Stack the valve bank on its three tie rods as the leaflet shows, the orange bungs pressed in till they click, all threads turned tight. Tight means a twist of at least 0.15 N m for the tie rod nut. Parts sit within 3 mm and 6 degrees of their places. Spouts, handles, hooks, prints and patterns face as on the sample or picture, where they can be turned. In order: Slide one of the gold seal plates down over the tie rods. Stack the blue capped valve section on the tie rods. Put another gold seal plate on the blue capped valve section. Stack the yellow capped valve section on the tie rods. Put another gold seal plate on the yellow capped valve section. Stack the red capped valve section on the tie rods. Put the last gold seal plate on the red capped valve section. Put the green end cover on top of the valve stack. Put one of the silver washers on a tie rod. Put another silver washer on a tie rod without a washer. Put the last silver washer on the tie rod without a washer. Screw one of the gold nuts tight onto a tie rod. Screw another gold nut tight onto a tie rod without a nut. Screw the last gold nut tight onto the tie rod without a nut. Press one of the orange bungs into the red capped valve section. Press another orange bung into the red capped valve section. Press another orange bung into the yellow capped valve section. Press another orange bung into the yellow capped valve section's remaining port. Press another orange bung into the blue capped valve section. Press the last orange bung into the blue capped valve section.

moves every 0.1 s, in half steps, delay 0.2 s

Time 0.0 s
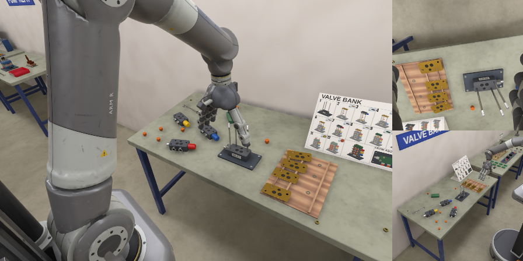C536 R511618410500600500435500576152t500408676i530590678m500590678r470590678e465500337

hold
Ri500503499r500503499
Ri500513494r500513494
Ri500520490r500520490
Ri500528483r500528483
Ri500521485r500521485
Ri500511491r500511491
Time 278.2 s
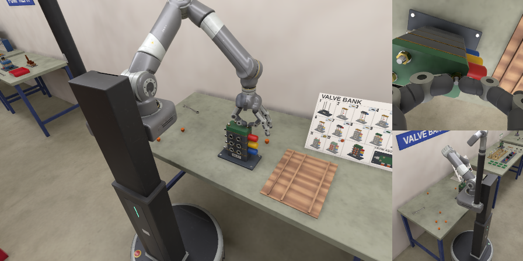C536 R542662473499600500592501460006t500482659i530595676m500511660r470595676e481532519

Rt500499499i500520489m500505500r500517491
Ri500518489r500516490
Ri500513491r500515490
Ri500511492r500513490
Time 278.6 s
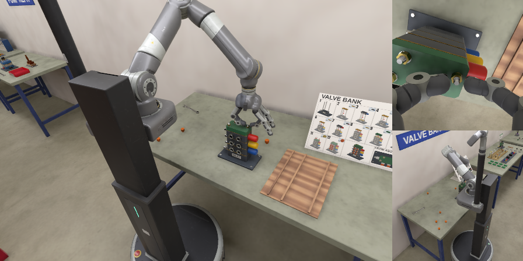C536 R542662473499600500592501460016t500479658i530611668m500518660r470609669e481532519

Rr500509493
R500498500i500505496
R502492500r500504496
R502484500500502500500r500502498
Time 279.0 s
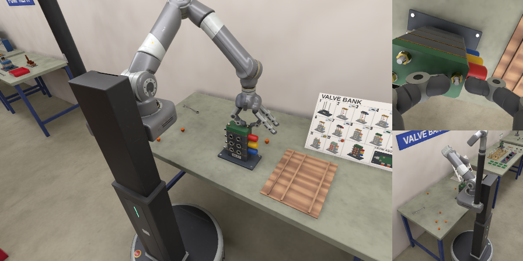C536 R542662473499600500592501460017t500479658i530623658m500519660r470622660e481532519

R500474500r500502498
R500470500r500503497
R500482500
hold
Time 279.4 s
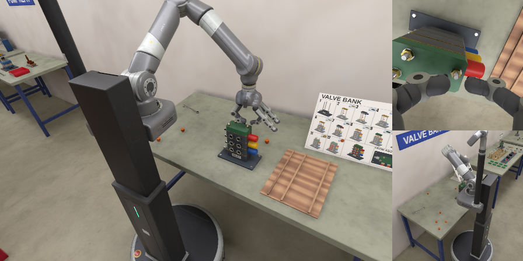C536 R542658473500600500591500459017t500479658i530624657m500519660r470622659e479530519

hold
hold
hold
Rt500497504m500503504
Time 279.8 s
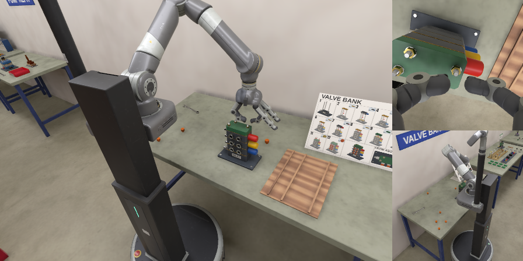C536 R542656473499600500591501459017t500479658i530624657m500519660r470622659e478529518

Rt500482515m500520515r500504496
Rt500455522m500546521
Rt500439514m500561513
Rt500449504
Rm500529497
